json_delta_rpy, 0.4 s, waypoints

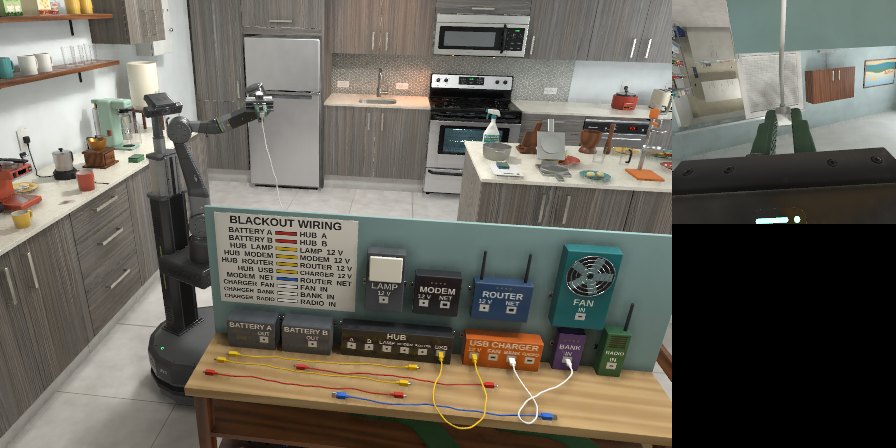R 421 23 591, 69 -70 -18, 71 70 0, 16. Base. Camera 1696 -1505 983, -48 78 -40, 85 53 2

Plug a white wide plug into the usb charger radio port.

{"arm": {"position": {"x": 0.0, "y": 0.1, "z": 0.1}, "rotation": {"roll": 0.3, "pitch": 0.3, "yaw": -0.4}, "grip": 0.00}, "base": {"forward": 0.0, "left": -0.1, "turn_left": 0.0}}
